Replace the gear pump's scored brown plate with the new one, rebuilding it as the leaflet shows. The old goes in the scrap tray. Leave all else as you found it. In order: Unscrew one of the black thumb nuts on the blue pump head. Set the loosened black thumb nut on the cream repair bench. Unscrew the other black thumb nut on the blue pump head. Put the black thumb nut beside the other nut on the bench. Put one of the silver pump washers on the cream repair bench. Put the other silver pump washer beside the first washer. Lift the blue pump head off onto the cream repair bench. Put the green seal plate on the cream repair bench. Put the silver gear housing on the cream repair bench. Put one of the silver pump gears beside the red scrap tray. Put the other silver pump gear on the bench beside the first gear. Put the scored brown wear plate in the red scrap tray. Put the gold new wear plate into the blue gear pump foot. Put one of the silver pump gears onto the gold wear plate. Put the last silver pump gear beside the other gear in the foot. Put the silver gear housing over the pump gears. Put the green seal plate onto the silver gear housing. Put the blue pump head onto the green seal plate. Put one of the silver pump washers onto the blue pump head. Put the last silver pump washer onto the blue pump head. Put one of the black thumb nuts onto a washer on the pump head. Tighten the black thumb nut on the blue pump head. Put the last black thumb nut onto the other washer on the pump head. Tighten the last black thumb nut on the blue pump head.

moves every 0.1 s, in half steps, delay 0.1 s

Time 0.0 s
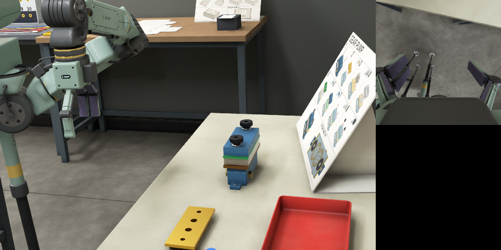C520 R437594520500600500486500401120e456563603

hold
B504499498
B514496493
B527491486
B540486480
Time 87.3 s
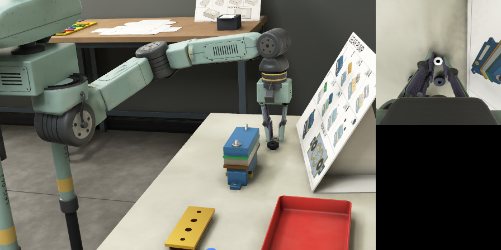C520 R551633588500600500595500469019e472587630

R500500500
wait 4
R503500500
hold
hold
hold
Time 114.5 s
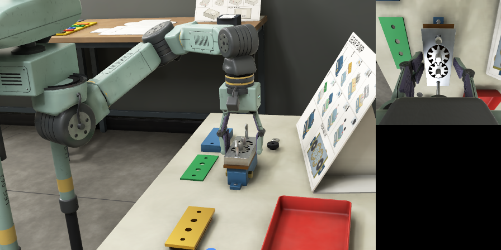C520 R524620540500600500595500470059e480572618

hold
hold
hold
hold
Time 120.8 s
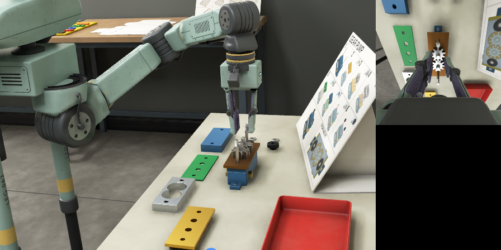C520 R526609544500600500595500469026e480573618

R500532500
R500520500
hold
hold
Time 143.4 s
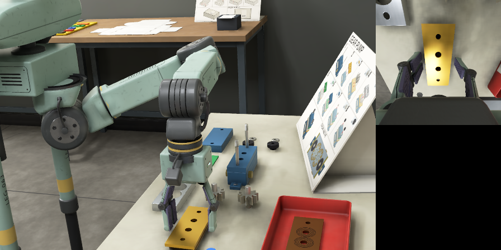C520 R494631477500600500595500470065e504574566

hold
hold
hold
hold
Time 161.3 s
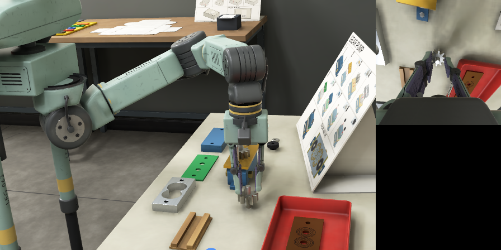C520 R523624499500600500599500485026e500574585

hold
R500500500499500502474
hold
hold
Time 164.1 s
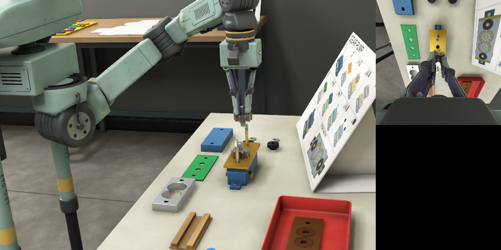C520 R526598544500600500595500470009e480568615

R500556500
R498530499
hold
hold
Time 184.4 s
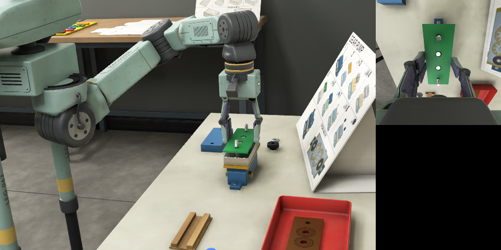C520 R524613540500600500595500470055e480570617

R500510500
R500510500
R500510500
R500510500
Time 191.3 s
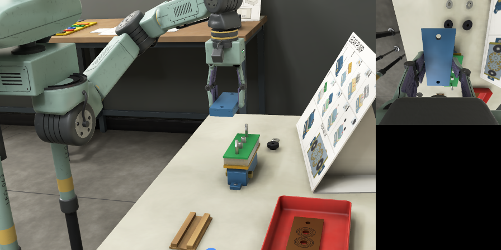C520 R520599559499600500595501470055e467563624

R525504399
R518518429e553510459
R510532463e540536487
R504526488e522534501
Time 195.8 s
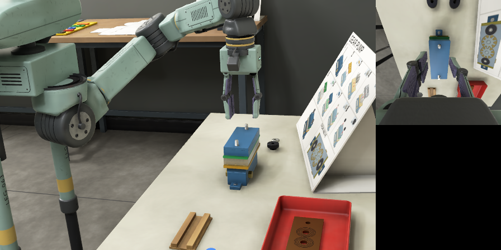C520 R527600553500600500595500470039e473568622

R524502612
R525502613
R526508609e461504529
R522522601e454492525
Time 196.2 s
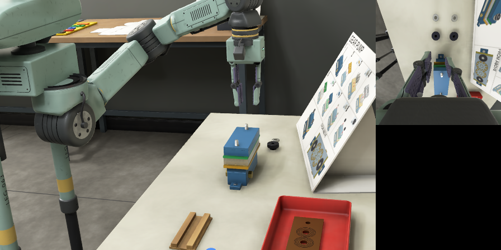C520 R533600576500600499595500470031e465572629

R518542586e462504524
R513564560
R509584534
R503590512
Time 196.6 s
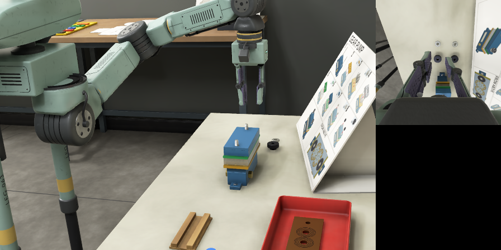C520 R536608591499600499595500470031e460574633

R500586503
R500572500501500498500
R500548500
R498522499
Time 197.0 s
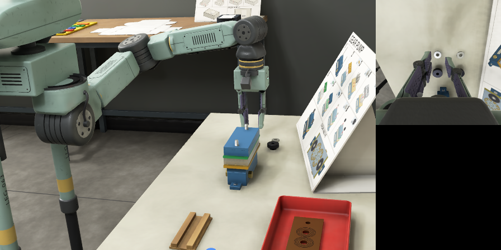C520 R536626593500600500595500470031e459582637

R498506499
hold
hold
R500508500
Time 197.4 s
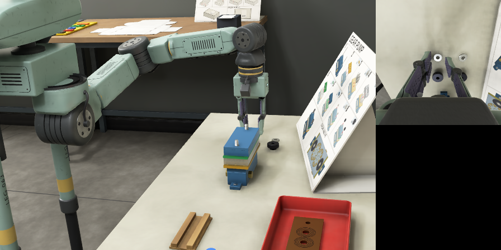C520 R536628593500600500595500470031e459584637

R499518502
R499524502
R500522500
hold
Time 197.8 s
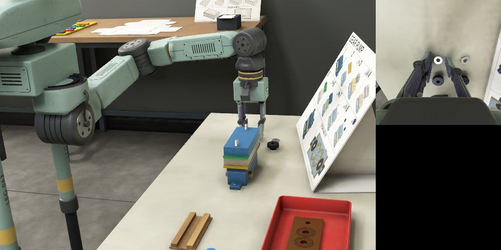C520 R536632593500600500595500470031e459585638

R500504500
R500502500500502500481
hold
hold
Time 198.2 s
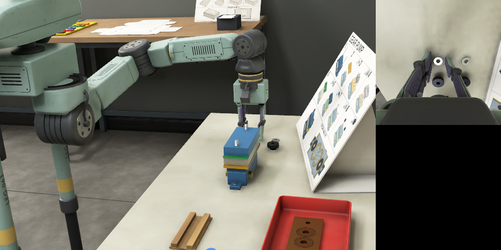C520 R536633593500600500595500469025e459586638

hold
hold
hold
hold
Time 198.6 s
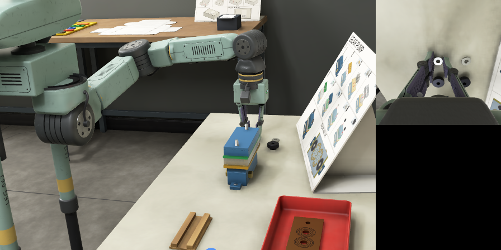C520 R536633593500600500595500469019e459586638

R500500500500500500490
hold
hold
hold
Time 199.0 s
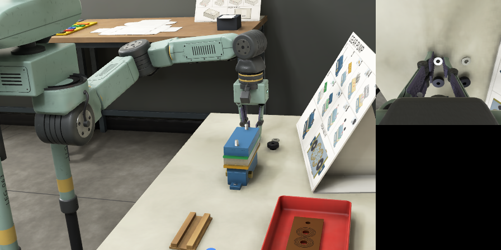C520 R536633593500600500595500469019e459586638

hold
R500486500
R500468500
R500440500
R500420500
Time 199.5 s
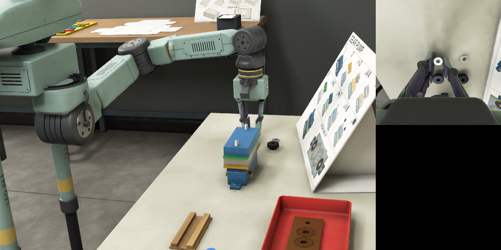C520 R536626593500600500595500469019e459583637

R501404496
R498398489
R491404466
R485424439
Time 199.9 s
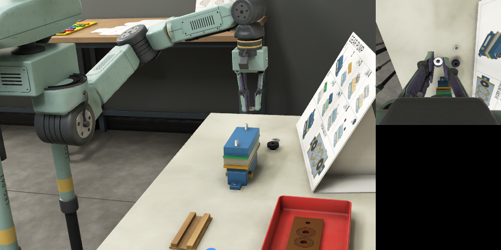C520 R536608592500600500595500469019e460575634

R482454414
R478480399
R476496395
R474498394
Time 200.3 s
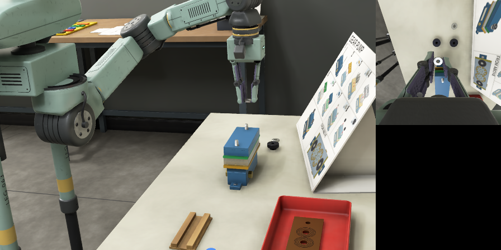C520 R531600573500600501595500469019e464567628

R474500394
R474502391e533476459
R474502391e536478455
R474500391e553502452
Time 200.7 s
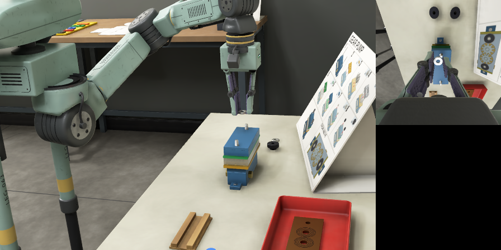C520 R526600551500600501595500469019e471563620

R478502396e555508449
R481510408e543500452
R483522435
R489532467
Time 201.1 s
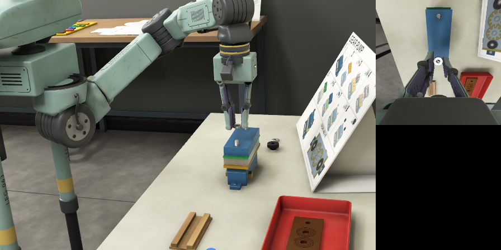C520 R521601530500600501595500469019e481562609

R498524489
hold
hold
hold
R500502503
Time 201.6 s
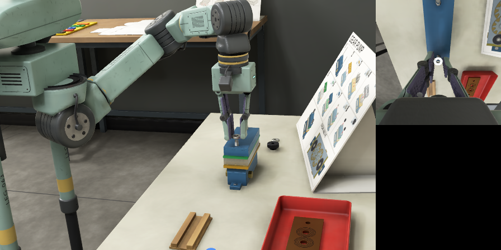C520 R520605528500600500595500469019e483563608

R499504502
R500506500
R500510500
R500512500
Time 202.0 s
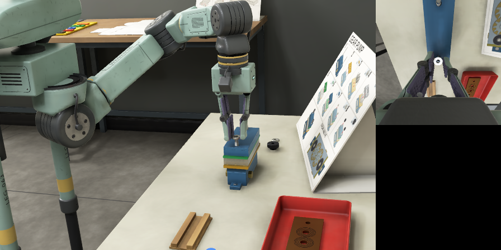C520 R520606528500600500595500469019e483563608

R500510500
R500510500
R500510500
R500510500
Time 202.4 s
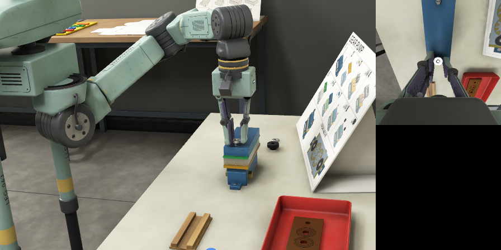C520 R520608528500600500595500469019e483564608

R500510500
R500508500
hold
hold
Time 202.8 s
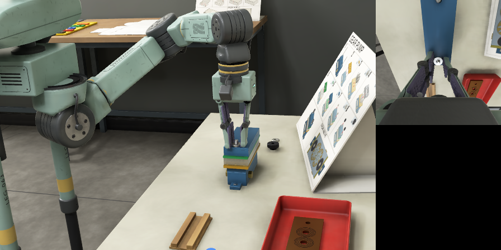C520 R520610528500600500595500469019e484565609

R500502500500500500512
hold
hold
hold
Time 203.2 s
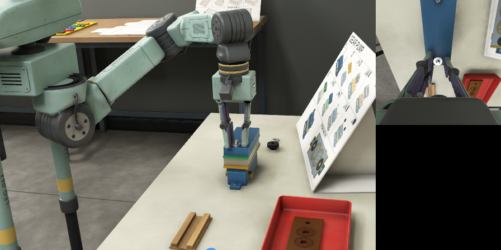C520 R520610528500600500595500469025e484565609

hold
hold
R500492500
R500470500
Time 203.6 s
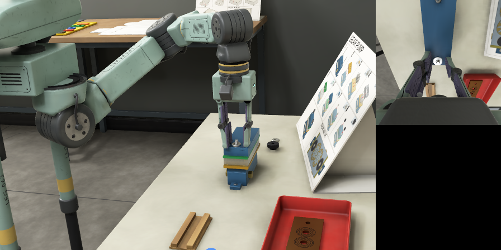C520 R520609528500600500595500469031e484565609

R508452516
R521450546
R535466573
R545484591
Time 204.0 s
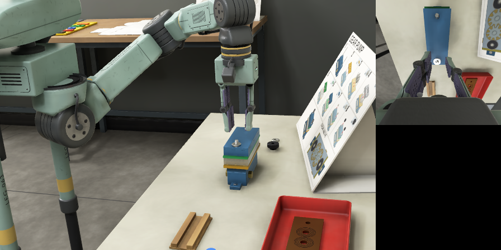C520 R523601534500600500595500469031e482563609

R550496600
R552500601
R550502600
R551502603
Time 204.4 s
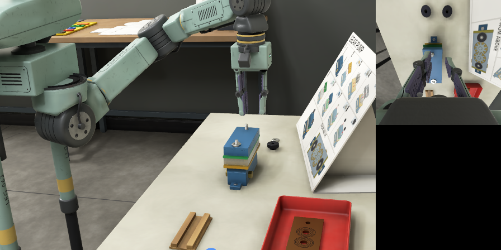C520 R534600554500600500595500469031e477567617

R551502603
R550502600
R548510596
R542526584
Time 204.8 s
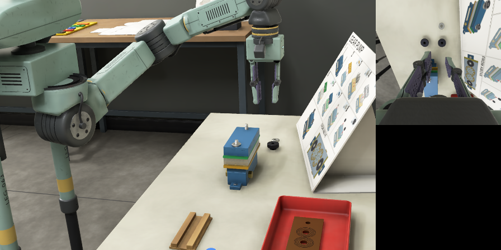C520 R546600578499600499595501469031e474572623

R533550567
R522570544
R513584522e489532522
R505590506e484514518
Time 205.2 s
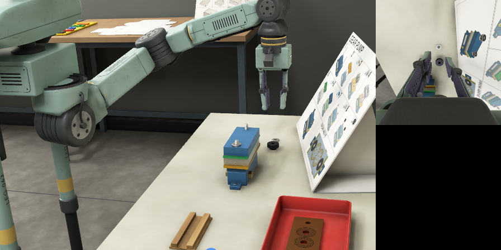C520 R550611588499600500595501469031e474577625

R500582500e484510515
R498566499
R500542500
R500518500
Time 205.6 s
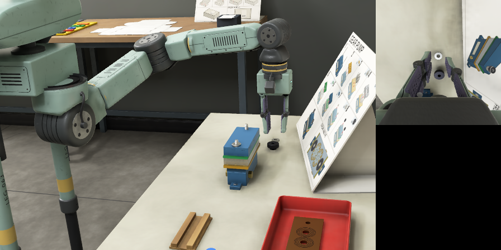C520 R551627588500600500595501469031e472580628

hold
R500500500
hold
R500506500
R500514500
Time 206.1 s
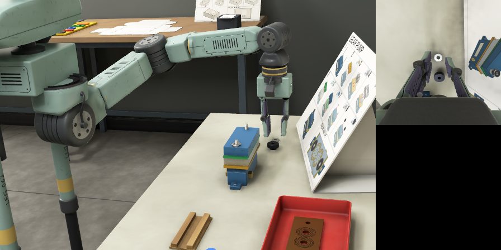C520 R551628588500600500595500469031e472582629

R500520500
R500522500
R500518500
hold
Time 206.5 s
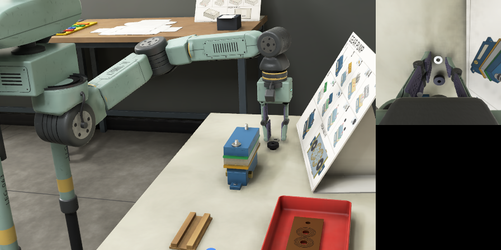C520 R551633588500600500595500469031e472584630

hold
R500502500500498500481
hold
hold
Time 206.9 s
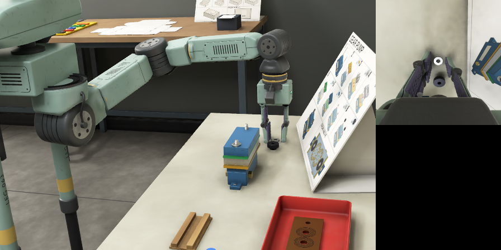C520 R551633588500600500595500469031e472584630

hold
hold
hold
hold
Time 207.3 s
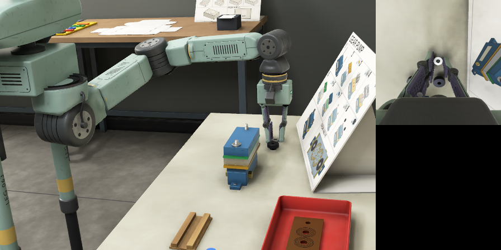C520 R551633588500600500595500470019e472584630

R500502500498500499490
hold
hold
hold
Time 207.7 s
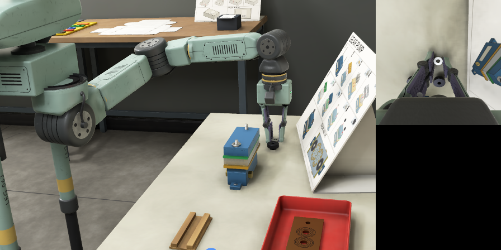C520 R551633588500600500595500470019e471584630

hold
R502488501
R502470501
R500442500
R498422499
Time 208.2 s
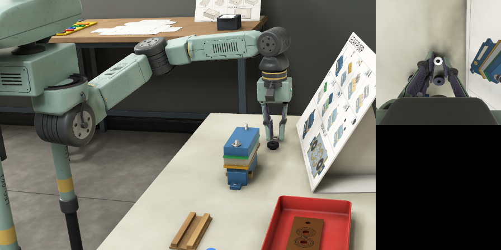C520 R551630588500600499595500470019e471583630

R500406497
R496398492
R483406472502500501500
R470420450
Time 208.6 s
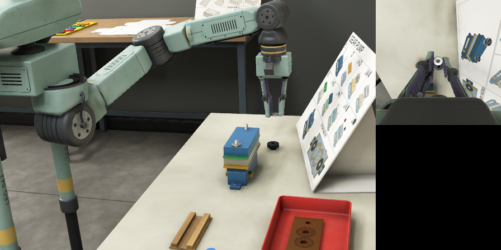C520 R550612588500600499595499470019e471574626

R457450431
R449476417
R444492408
R444498408
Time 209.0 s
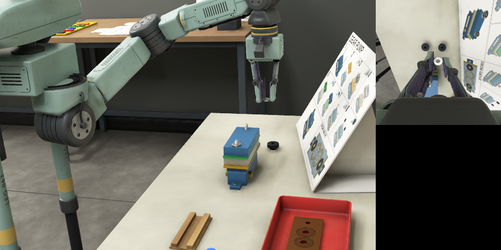C520 R541600572501600501595500470019e471566622

R446504412
R451510421
R465524444
R483532472
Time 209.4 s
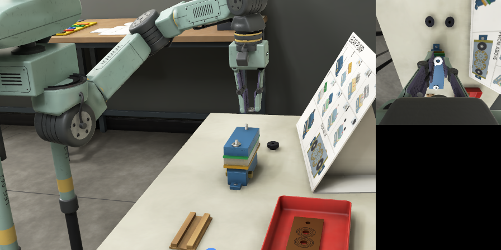C520 R531600556501600501595500470019e472564620

R494526491
hold
hold
hold
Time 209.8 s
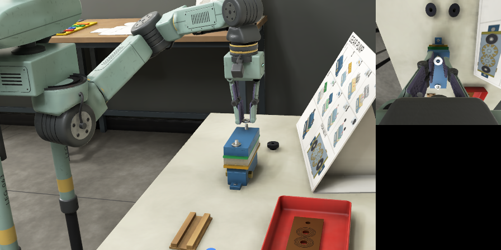C520 R528605552500600500595500470019e473565620

R500502500
R500504500
R500506500e497496500
R500508500
R500510500
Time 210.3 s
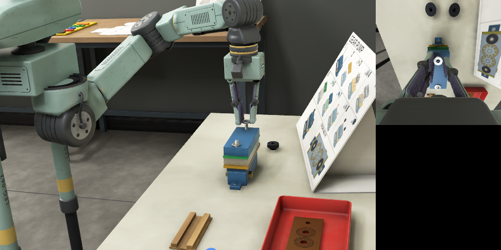C520 R528606552500600500595500470019e472565620

R500512500
R500510500
R500510500
R500510500
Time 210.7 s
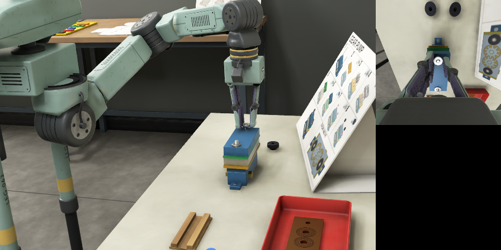C520 R528608552500600500595500470019e472565621

R500512500
R500508500
R500504500
hold
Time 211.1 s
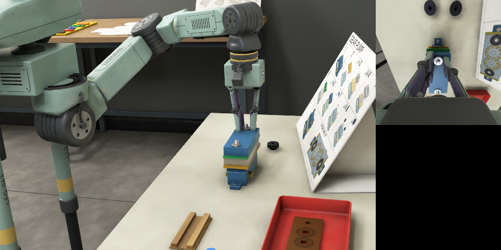C520 R528610552500600500595500470019e472566621

hold
R500502500500500500512
hold
hold
hold
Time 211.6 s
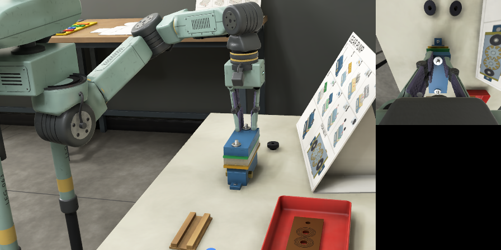C520 R529610552500600500595500470025e473566621

R499504502
hold
R499494502500500500511
R499474502
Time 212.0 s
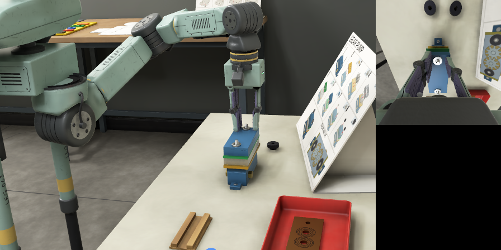C520 R528609553500600500595500470031e472566621

R501456508500484500500
R501450518500460500500
R504462535500442500500e484492508
R506480549500434500500e483510520
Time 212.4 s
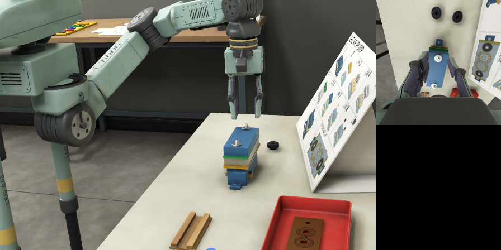C520 R529600556500600500600500494041e470562621

R509496559500434500500e485526526
R508500563500434500500e478518526
R507508560500436500500
R507516560500434500500e473506523
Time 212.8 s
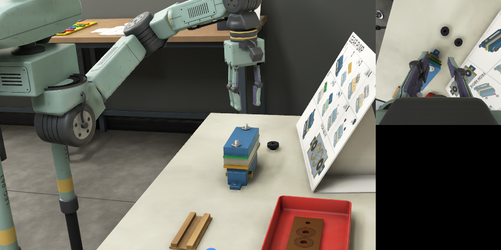C520 R530600569500600500591500541042e465565626

R505526554500436500500e479514522
R505540546500434500500e483524522
R503550532500436500500e486520519
R503556520500436500500
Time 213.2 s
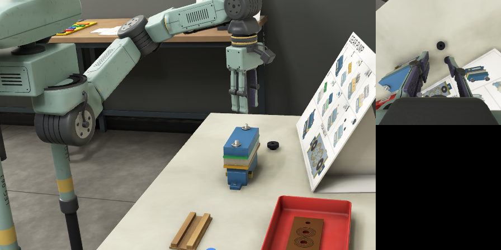C520 R531607578500600500567500574042e462568630

R502560511500436500500
R501564506500436500500
R499558502500452500500
R498550499500476500500
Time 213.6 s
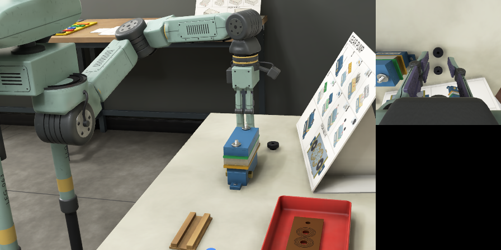C520 R532619580500600500527500596042e459570633

R500536500
R500516500
hold
hold
